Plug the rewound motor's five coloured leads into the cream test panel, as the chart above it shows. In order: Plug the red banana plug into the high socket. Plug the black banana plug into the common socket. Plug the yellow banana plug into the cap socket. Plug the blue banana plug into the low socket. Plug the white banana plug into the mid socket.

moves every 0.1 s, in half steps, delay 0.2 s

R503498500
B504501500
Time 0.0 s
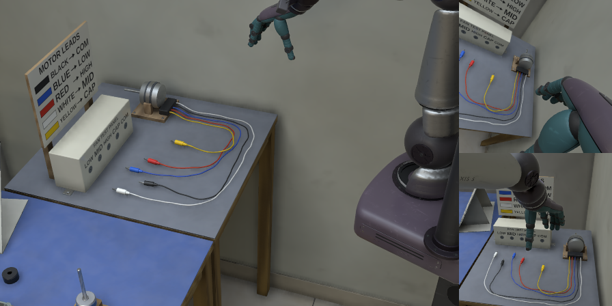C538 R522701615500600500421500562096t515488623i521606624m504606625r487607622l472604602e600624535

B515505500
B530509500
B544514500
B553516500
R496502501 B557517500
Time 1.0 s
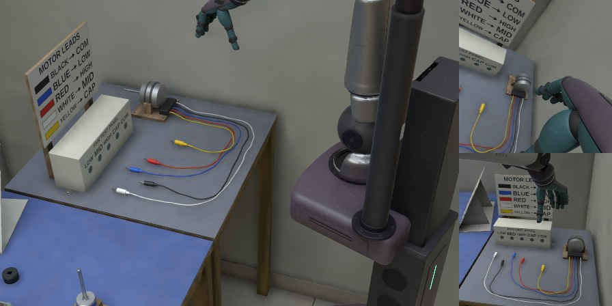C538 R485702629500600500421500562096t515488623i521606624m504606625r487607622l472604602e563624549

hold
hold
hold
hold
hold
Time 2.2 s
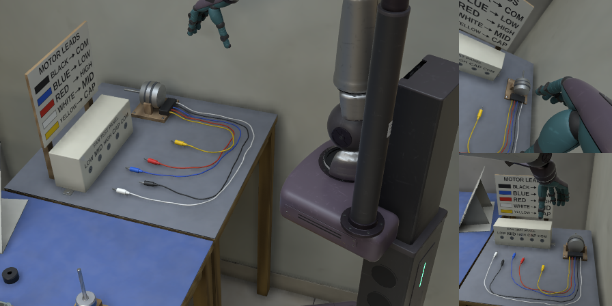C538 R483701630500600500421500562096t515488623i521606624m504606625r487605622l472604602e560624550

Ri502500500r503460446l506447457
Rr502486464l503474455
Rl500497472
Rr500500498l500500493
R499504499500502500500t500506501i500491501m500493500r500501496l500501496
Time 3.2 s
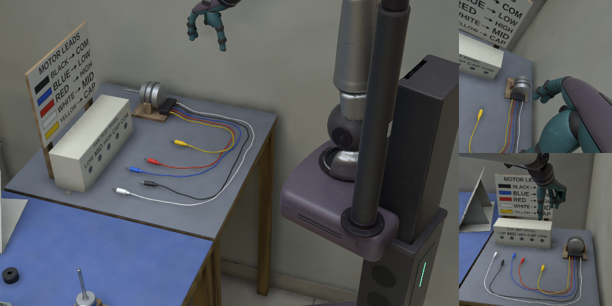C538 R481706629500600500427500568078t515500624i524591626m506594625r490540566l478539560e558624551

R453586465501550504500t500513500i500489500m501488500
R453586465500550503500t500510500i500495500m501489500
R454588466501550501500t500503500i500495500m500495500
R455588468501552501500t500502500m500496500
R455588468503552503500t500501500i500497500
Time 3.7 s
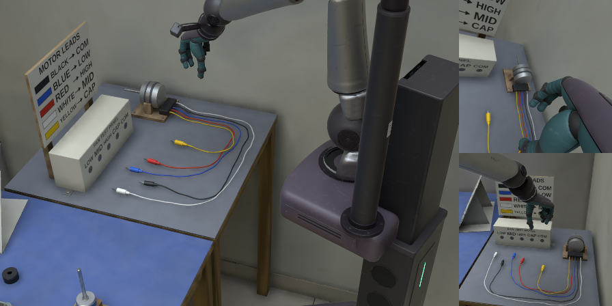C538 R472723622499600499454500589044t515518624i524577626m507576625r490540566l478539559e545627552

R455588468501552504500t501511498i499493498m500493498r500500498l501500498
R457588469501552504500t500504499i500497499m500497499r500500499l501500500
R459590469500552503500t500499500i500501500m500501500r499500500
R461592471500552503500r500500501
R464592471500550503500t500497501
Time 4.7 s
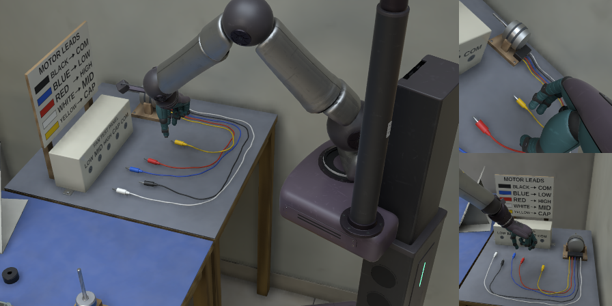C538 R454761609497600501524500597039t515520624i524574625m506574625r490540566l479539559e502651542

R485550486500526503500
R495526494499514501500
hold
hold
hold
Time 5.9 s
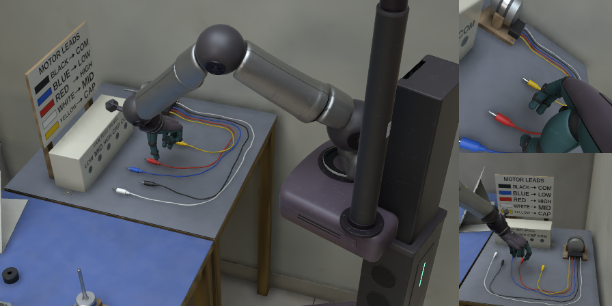C538 R450773607497600501545500590039t515520624i524574625m506574625r490540566l479539559e494661541

R493510504t500506500i500495500m500495500
R482524510
R474542513t500505500i500495500m500495500
R471554515i500498500m500499500
R478554511t501513497i499494499m500494499r500501498l500500498
R488544508t500505499i500497500m500498500r500500499l500499500
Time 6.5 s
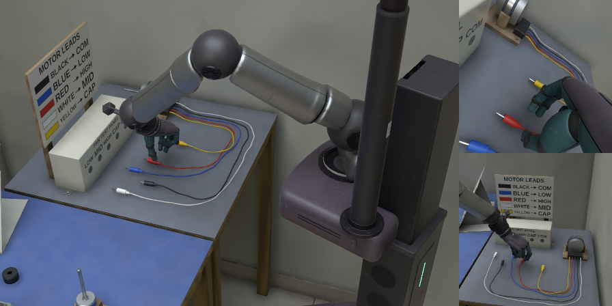C538 R446779608497600501545500590027t515526624i524568625m506568625r490540566l479539559e490666543

R496528504t501512497i499494499m500494498r500500498l500500498
Rt499493502i501502501m500502501r500500501l500500501
Rm500502501
Ri501504501
Ri500504501
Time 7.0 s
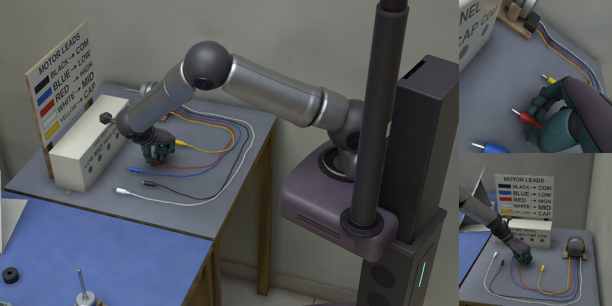C538 R444785609497600502545500590018t516531624i523564625m506565625r490540565l479539559e487671544

Rt500495500i500503500m500502501
Ri500503500
Rt500504500i500495500m500496500
Rt500504500i500495500
Rm500496500
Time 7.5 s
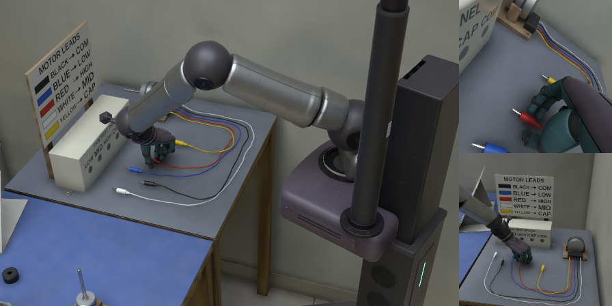C538 R444784610497600502545500589025t515527624i524567626m506566625r490540566l479539559e487672544

Rt500504500i500494499m500496500
Rt500504500i500494500m500496500
Rt500504500m500496500
Rt500505500i500495500m500496500
Rt500505500i500494500m500496501
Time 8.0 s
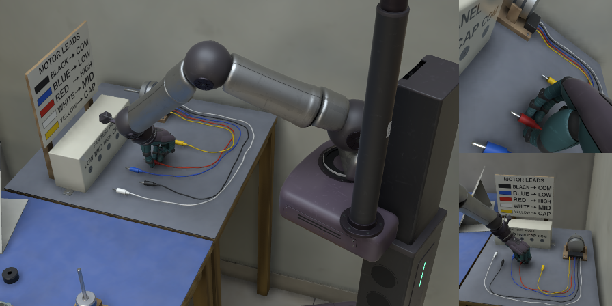C538 R444784609497600501544500590012t515532625i524559626m506559625r490540566l479539559e487671544

Rt500504500i500495500m500496501
Rt500504499i499497499m500499500
Rt501512496i499495498m500497498r500500499l500500499
Rt502520493i498492496m499494496r500500497l501500497
Rt502524491i498490495m499492495
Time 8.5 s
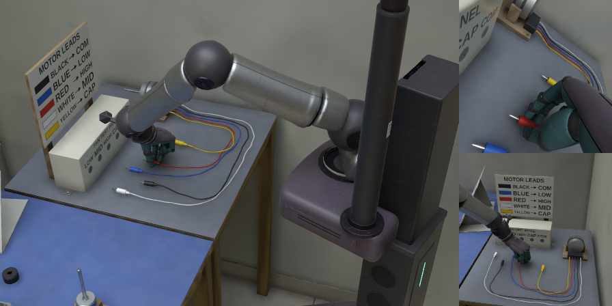C538 R444784609497600501545500590008t515532625i524556626m506556625r490540566l479539559e487671545

Rt502522492r500500497
Ri497489496m500492496r500500497l501500498
Rl500500498
R503492500r500500497l500500498
R499466499r500500497l500500498
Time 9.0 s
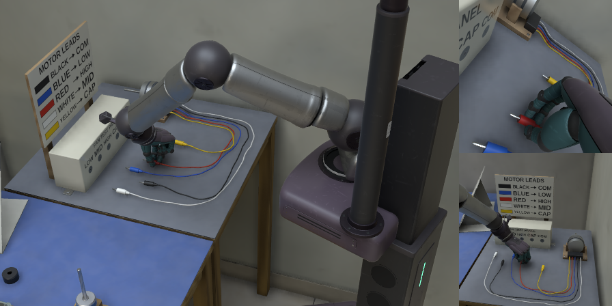C538 R444784609496600501545500590006t515535624i524556626m507555624r491540561l479539555e487671544

R482444497
R445432495500498500500t503521492m499491496r499501497l500501498
R417442493500496500500
R408464496
R425482500r500501499l500501499
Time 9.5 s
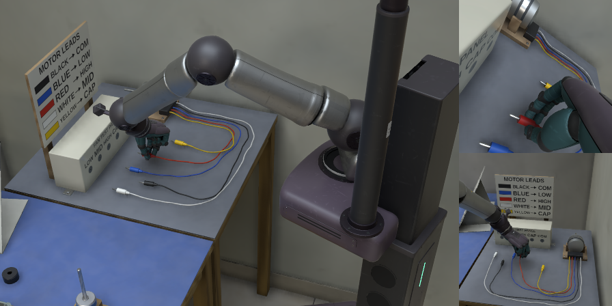C538 R437775609497600501544500590006t515535624i523556626m507555625r490541557l479540552e488669545

R454492503
hold
R496498501i498488495r500502499l500501499
hold
hold
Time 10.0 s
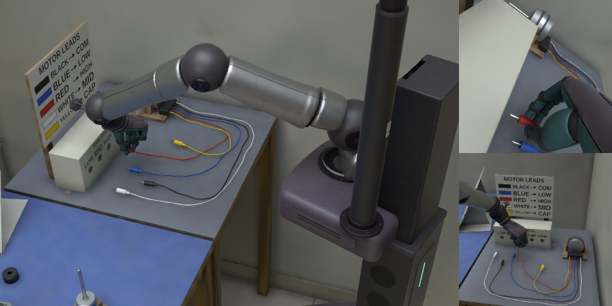C538 R427773609497600501543500590006t515535624i523556626m507555625r490542556l478541551e486674547

R490498504
R480498510
R472498511
R475500511
R478498509
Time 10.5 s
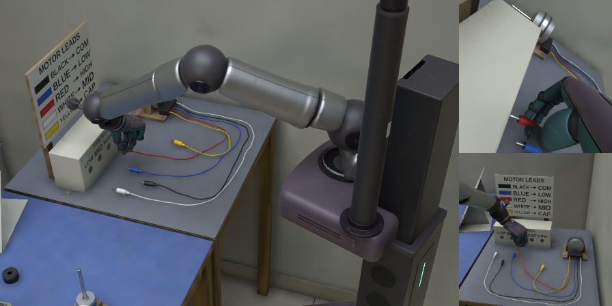C538 R424773610497600501543500590006t514535624i524555626m507555625r490543556l478542551e485677548

R483498507
R488498505
hold
hold
hold
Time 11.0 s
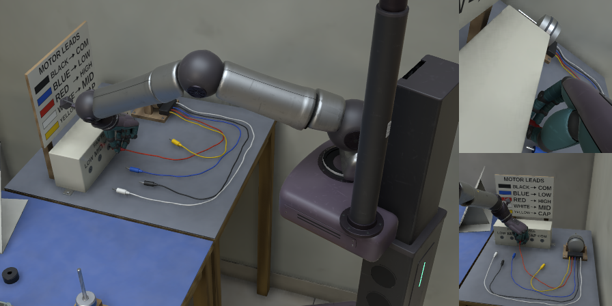C538 R420773611497600501543500590006t514535624i524555626m507556625r490543556l478542551e483680550

R492498499t505525490i497487495m499489494
R484498500t507534484i496482492m498484491
R476498500t507536482i496481491m498483490
R472498501
R467496499500498503500
R466498501
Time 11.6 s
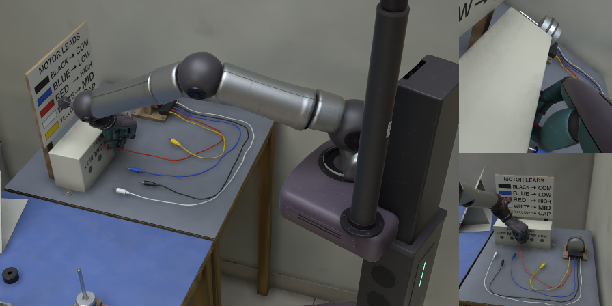C538 R419774611498600501543500590005t515535624i521556626m509555625r490543556l478542551e482683551

R470498500t507537482m498484492
hold
hold
hold
R485498495
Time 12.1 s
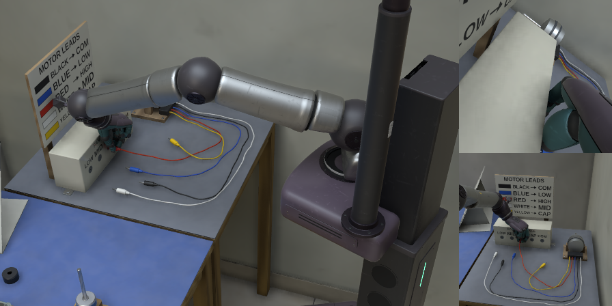C538 R416773612498600502543499590005t509537624i516556625m504557625r490543556l478542551e482686553

hold
R490498495
R500498494
R506498495
R510498494
R510498494
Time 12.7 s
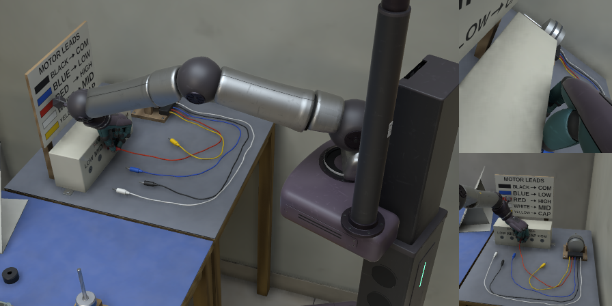C538 R416773612498600502543500590005t510537624i516557626m503557625r490543556l478542551e482685552

hold
hold
Rt507534482
R506500495
hold
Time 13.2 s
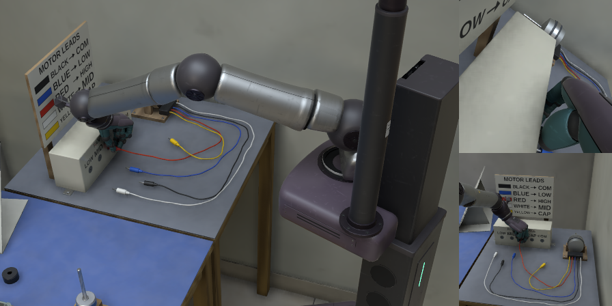C538 R417773612496600502542500591004t512537624i517557626m503556625r490543556l478542551e482683551

R503498500500500500500
hold
Rt506534482i503479491m502484491
hold
R503498500
Rt508531485i501481492m505487493
Rt507526489i501484494m505489495r500500501l501500501
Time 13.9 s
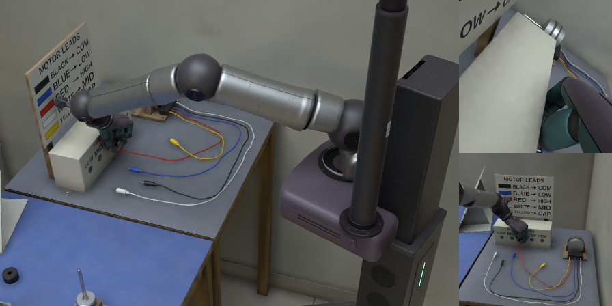C538 R417773612496600502542500591004t511537624i519556626m501554624r490543556l478542551e482683551

Rt506522491i500486495m503491496r500499501
Rt503524490m498489494r500499502l501499502
hold
Rt504526489i498484493m499488494
hold
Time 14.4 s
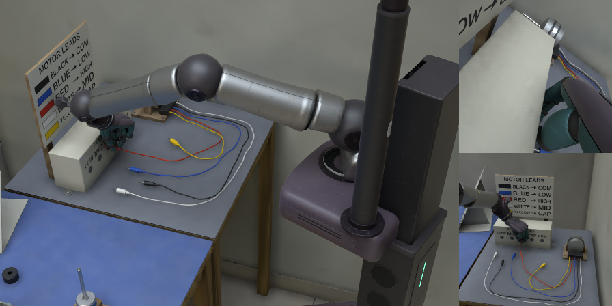C538 R417773612497600502543500590005t514537624i523557626m506556625r490542557l479541552e482683552

Rt504521492i498488495m499490495
Rt501508498i497496499m499497499
Rt500499500i498502500m500501500
Rt500497500i500504500m500504500
Rt500495500i500505500m500505500
Rt501492499i500510499m500510500r500498503l500499502
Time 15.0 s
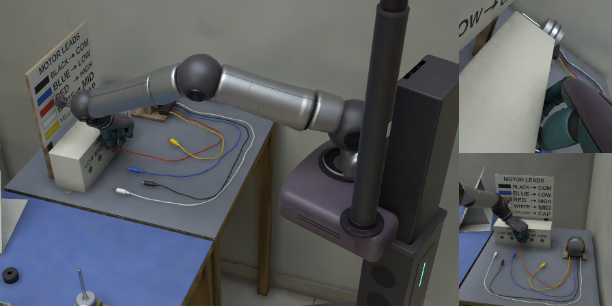C538 R417773612497600502543500590007t513535625i524558626m506557625r490542558l479541553e482683552

Rt501495500i499507499m501509500r500499505
Ri500503499m501506500l500499505
Rt501500500m501500500r500500504l500499504
Rm500498500l500499504
R506496498r500500502l500500502
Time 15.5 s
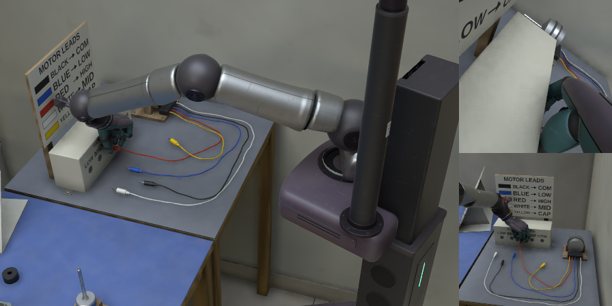C538 R417773612497600502542500591024t514528624i523566625m506568625r490541562l479540556e482683552

R520482490r500500502
R540468476l501500501
R562466453500492500500r500499501
R581476431500484500500
R593490418500478500500
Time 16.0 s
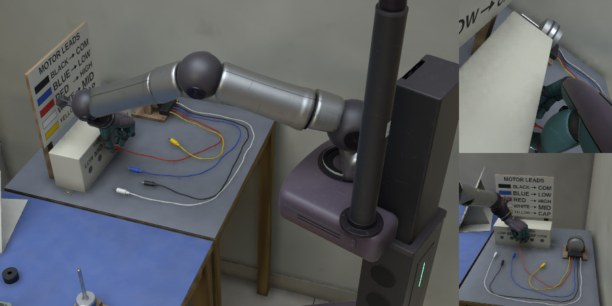C538 R420770610496600502542500591022t515529624i524565625m506565625r490541566l479539559e485676548

R599502413500476500500
R596520412500476500500
R589538419499478499500
R569552439
R548556458
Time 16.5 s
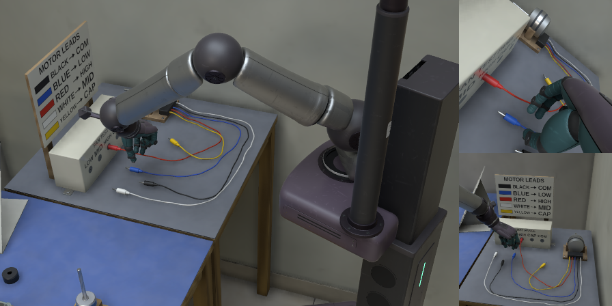C538 R438770593496600501528500596022t515529624i524565625m506565625r490540566l479539560e495660533

R527542479
R515522490
hold
R504500499
hold
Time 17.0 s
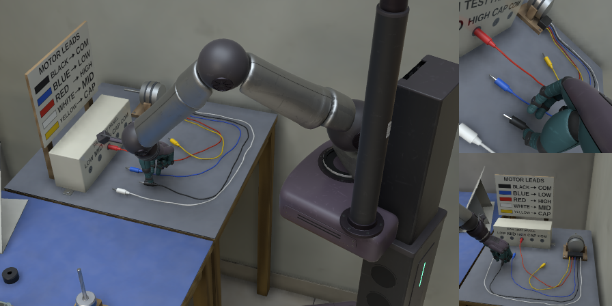C538 R445779586496600501524500597022t515529624i524565625m506565625r490540566l479539560e495662528

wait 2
R497512503500498500500
R493526504
R493534504
R494530502
R499520501
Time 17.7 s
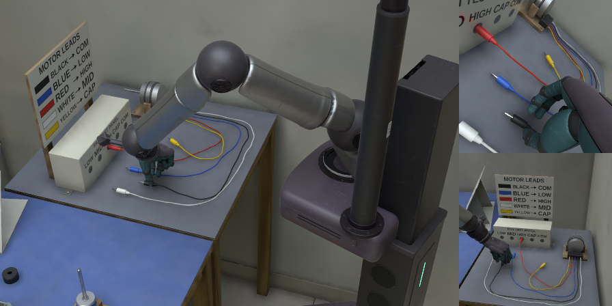C538 R445782586497600501523500597022t515529624i524565625m506565625r490540566l479539560e493665528

hold
hold
Rt501503500i500499500m500499500
Rt501508498i499497499m500497499r500501498l500500498
Rt502513497i499494499m500495499r500500497l500500497
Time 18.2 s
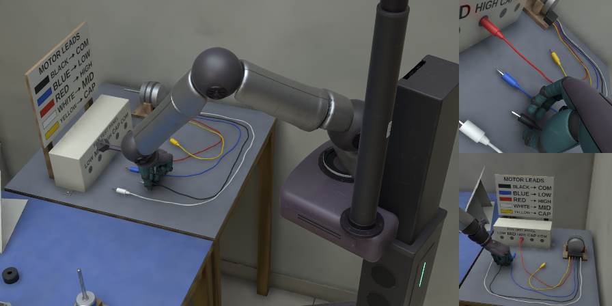C538 R444785586497600501523500597022t515529624i524565625m506565625r490540566l479539560e492666528

Rt502517495i499492498m500493498
Rt501513496m500493498r500500497l501500497
Rt501511497i499492498m499494498r500500497
Rm499494498l501501498
Ri499491498m499493498r500500497l500500498
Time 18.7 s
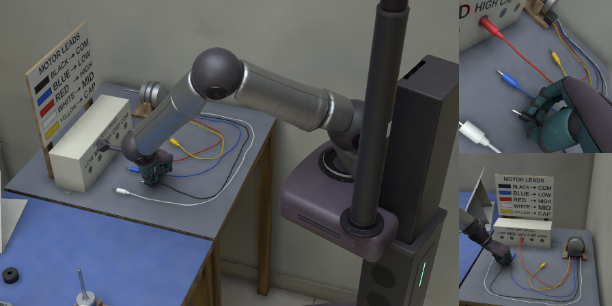C538 R444785587497600501523500597007t516539622i523562624m506560624r490540562l479539556e492667528

Rt501512496l500500498
R501488499i499490497r500500497l500500498
R503466497t501513495m500493497l500501498
R501436507e526458512
R501412523501502501500t502515494r499501499e533446522
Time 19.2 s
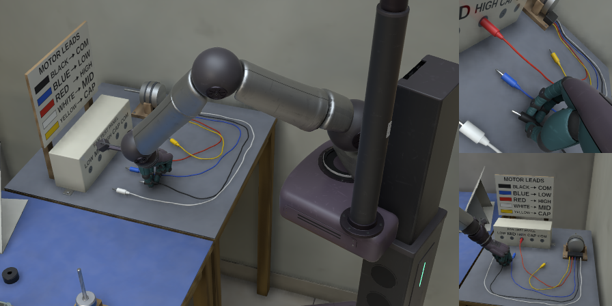C538 R444783586497600501523500597006t515538623i523560625m506559624r491540558l479540553e493666528

R498414552501508501500
R496438583500512500500l500501499
R493466610500516500500r500501499
R492486624500518500500
R494494629500520500500
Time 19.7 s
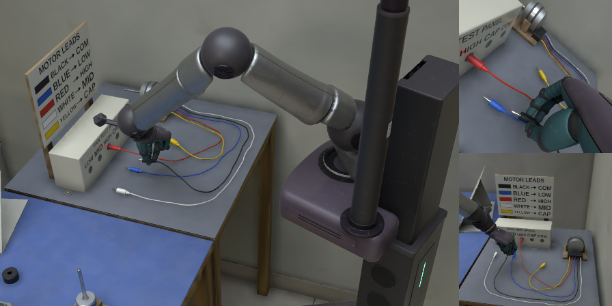C538 R443770598496600501528500596006t515539623i523560625m506559624r490541557l478541551e496659536

R494496629500520500500r500502499l500501500
R489500627500518500500
R484506624500514500500
R475516605501510501500
R468524576501506501500
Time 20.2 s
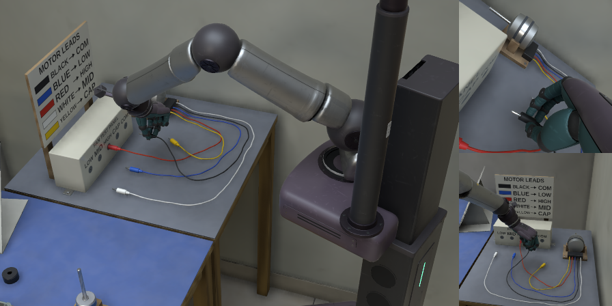C538 R440769623497600501540500592006t515539623i523560625m506559624r490543556l478542551e490666552

R470526542
R482518519
hold
R500500503
hold
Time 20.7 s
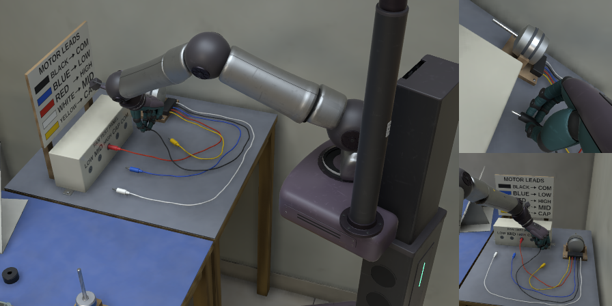C538 R435774633497600502543500590006t515539623i523560625m506559624r490543556l478542551e487675560

hold
hold
R489498499499496501500
R477498501499492501500
R471498504
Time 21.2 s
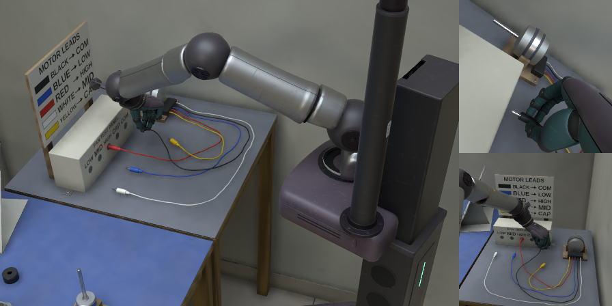C538 R435774634497600502542500591006t515539623i523560625m506559624r490543556l478542551e487675560

R473498505
R478498506
R483498507
R490498506
hold
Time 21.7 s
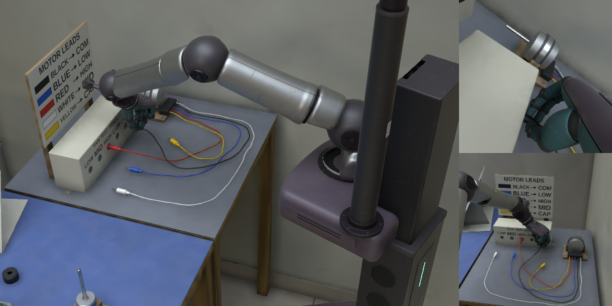C538 R429773634496600501539500592006t515539623i523560625m506559624r490543556l478542551e486678562

R499498501
hold
hold
R494498502t503518493i498488496m500491497
R486496505t505528486i497483493m500486493
R477496504t505529485
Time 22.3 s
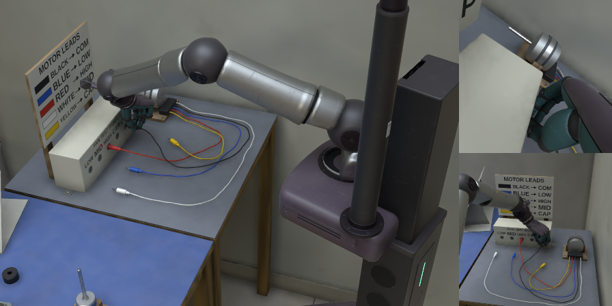C538 R428774635496600501539500592006t515539623i523560625m506559624r490543556l478542551e485679562

R473496503t505530485i498482493m499486493
R470496500
R470498500
Rm498485493
R475498498
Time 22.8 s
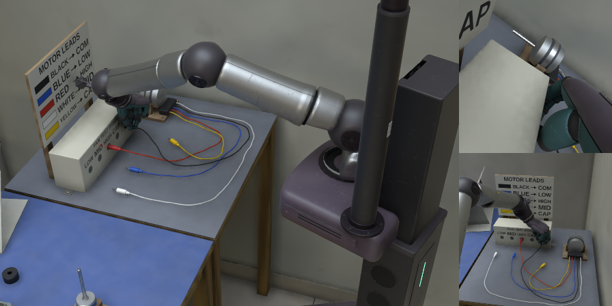C538 R425773636498600501540500591004t515540623i524559625m507558624r490543556l478542551e484683564

hold
hold
hold
R490498495
R500498494
R506498495
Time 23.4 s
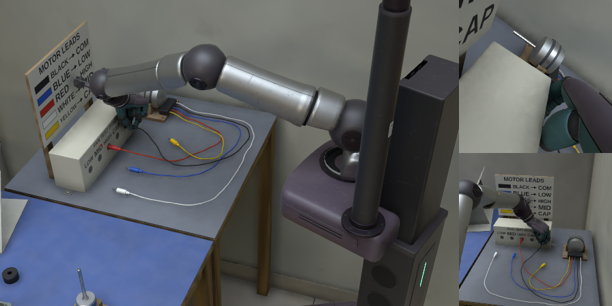C538 R425773636498600501541500591004t512540622i524559625m503559625r490543556l478542551e484684565

R509498495
R509498495t505528485i496483493m501485492
hold
hold
hold
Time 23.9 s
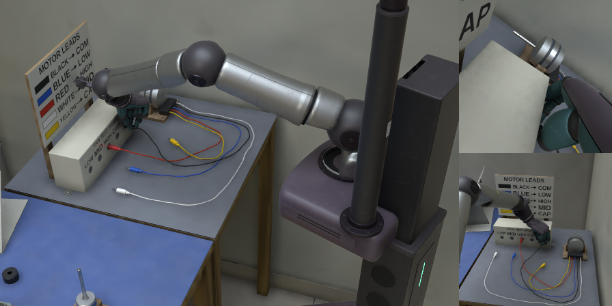C538 R425773636496600501539500592003t514540622i524559625m504558625r490543556l478542551e484681563

hold
R503498500500500500500
hold
hold
R506498500
R503498500
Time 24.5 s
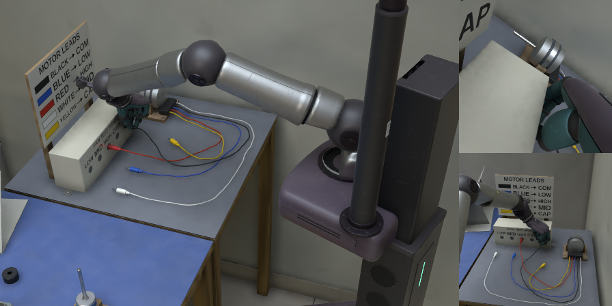C538 R425773636496600502539500592003t514540622i524560625m504558624r490543556l478542551e485681563

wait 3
Rt502520491i498488495m501490495
Rt500506498i499496499m500497499
Rt500499500i500501500m500501500
Rt500497500i500503500m499503500
Rt500494500i500505500m499505500
Rt501491501i500506500m501506500r500499502l500500503
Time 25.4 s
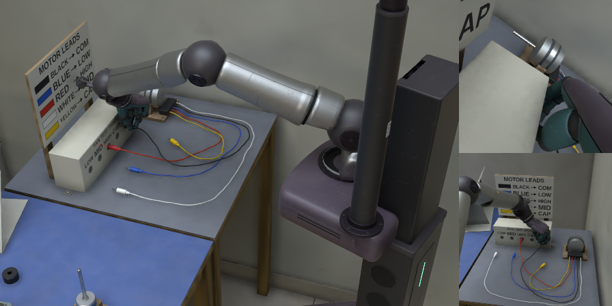C538 R425773636496600501539500592007t514538623i524561626m504560625r490543556l478542551e485681563

Ri500503500m502504500r500498506l501498505
Ri500500499r500498504l501497506
Ri500499500r500498506l500498503
Ri500499500r500499505l500500502
R507494499l500500502
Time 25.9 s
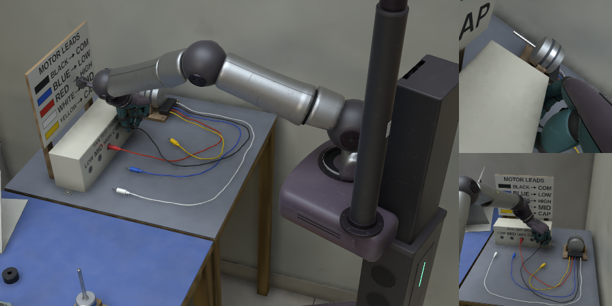C538 R425773636496600501539500592021t515529624i524565625m506565625r490541561l479540556e485681563

R523480493
R545466487500504500500r500500501
R570468483499518499500l501500501
R593478482499532499500
R606494484499542499500
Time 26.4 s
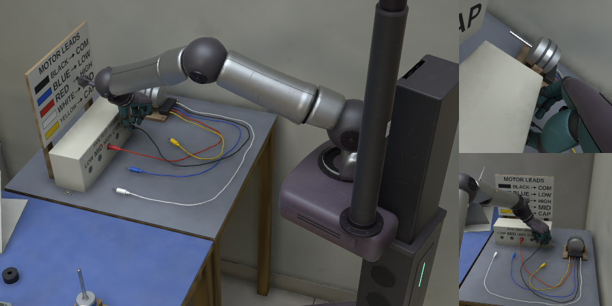C538 R429770634496600502540500592021t515529624i524565625m506565625r490540565l478539558e487675561

R610504483500546500500
R607520482500544500500
R599538485500538500500
R577552488500526500500
R554556492
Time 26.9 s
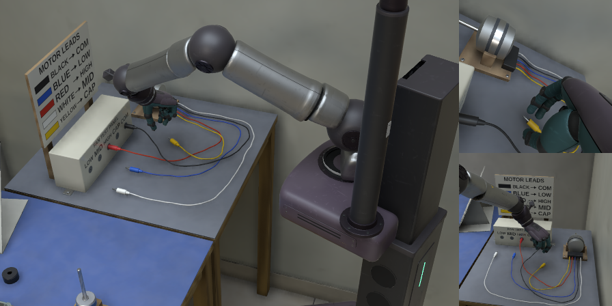C538 R450770631497600502564500577021t515529624i524565625m506565625r490540566l479540559e489669557

R531540496
R517520498
hold
hold
hold
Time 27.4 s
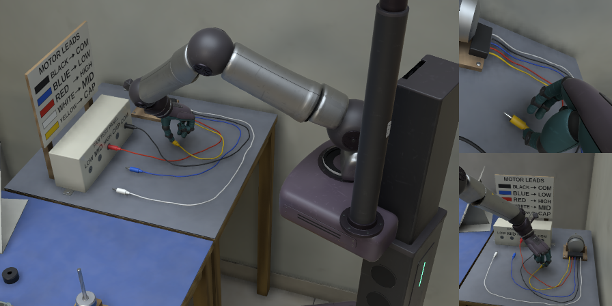C538 R458779630497600502571500571021t515529624i524565625m506565625r490540566l479540559e488670556

R501502501499502499500
R498514504499508499500
R494528505499514499500
R494534505500514500500
R496532504
R500520503
